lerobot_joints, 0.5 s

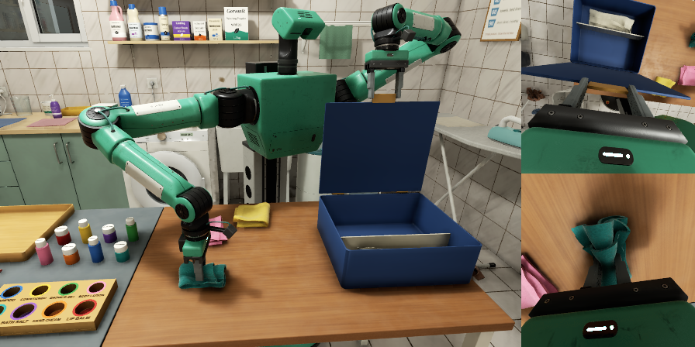R joints 83 86 -108 117 -102 68 -28, 412 -478 826, 0 1 -100, 88 -48 0, 22. L joints 137 41 -95 121 -58 86 56, 411 118 1253, 21 -10 -97, -41 -91 0, 70. Torso joints 629. Base. Camera 1072 -630 1391, -82 42 -39, 45 89 0
{"right_j1.pos": 82.7, "right_j2.pos": 86.4, "right_j3.pos": -107.8, "right_j4.pos": 116.8, "right_j5.pos": -102.1, "right_j6.pos": 67.9, "right_j7.pos": -28.3, "right_grip.pos": 20, "left_j1.pos": 136.8, "left_j2.pos": 41.3, "left_j3.pos": -95.1, "left_j4.pos": 121.5, "left_j5.pos": -57.8, "left_j6.pos": 86.4, "left_j7.pos": 55.9, "left_grip.pos": 63, "t1.pos": 629.5, "forward.pos": 0.0, "left.pos": 0.0, "turn_left.pos": 0.0}

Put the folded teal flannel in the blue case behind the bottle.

{"right_j1.pos": 82.4, "right_j2.pos": 86.1, "right_j3.pos": -108.0, "right_j4.pos": 116.7, "right_j5.pos": -102.4, "right_j6.pos": 67.7, "right_j7.pos": -28.1, "right_grip.pos": 14, "left_j1.pos": 136.8, "left_j2.pos": 41.3, "left_j3.pos": -95.0, "left_j4.pos": 121.3, "left_j5.pos": -57.8, "left_j6.pos": 86.4, "left_j7.pos": 55.7, "left_grip.pos": 59, "t1.pos": 629.4, "forward.pos": -0.1, "left.pos": 0.0, "turn_left.pos": 0.0}
